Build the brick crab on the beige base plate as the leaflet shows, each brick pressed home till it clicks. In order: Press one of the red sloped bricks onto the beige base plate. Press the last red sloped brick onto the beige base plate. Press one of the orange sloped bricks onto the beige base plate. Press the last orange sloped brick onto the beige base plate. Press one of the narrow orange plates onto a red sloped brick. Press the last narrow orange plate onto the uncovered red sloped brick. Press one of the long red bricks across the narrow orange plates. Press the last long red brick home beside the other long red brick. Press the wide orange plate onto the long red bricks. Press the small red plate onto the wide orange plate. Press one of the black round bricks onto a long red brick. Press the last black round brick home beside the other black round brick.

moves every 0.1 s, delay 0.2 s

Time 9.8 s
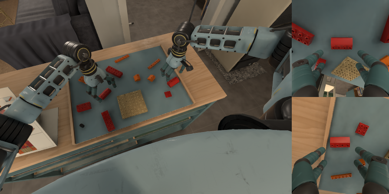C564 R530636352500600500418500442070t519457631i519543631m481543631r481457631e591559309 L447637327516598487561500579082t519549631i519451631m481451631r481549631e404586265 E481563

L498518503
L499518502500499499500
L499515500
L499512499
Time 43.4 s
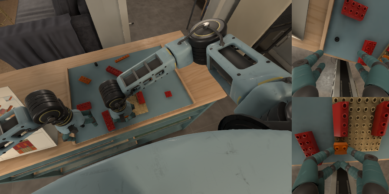C564 R472644297503600501596497528025t519481630i519521631m481505626r481495625e539564322 L432633282500600500580500560080t518548631i519452631m481452631r481548631e378580228 E481563

R500500498
R499500500
R499500502
R501500503
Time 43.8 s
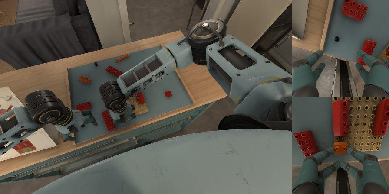C564 R472644296502600501596497528025t519481630i519521631m481505626r481495625e538564322 L432633282500600500580500560080t518548631i519452631m481452631r481548631e378580228 E481563

R503500502
R505500500
R503500498
R501501497
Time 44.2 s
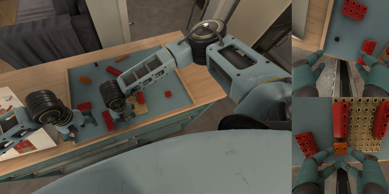C564 R472644297502600501596497528025t519481630i519521631m481505626r481495625e539564322 L432633282500600500580500560080t518548631i519452631m481452631r481548631e378580228 E481563

R500505498t500526489i500459475
R500508499
R500511499
R501513499
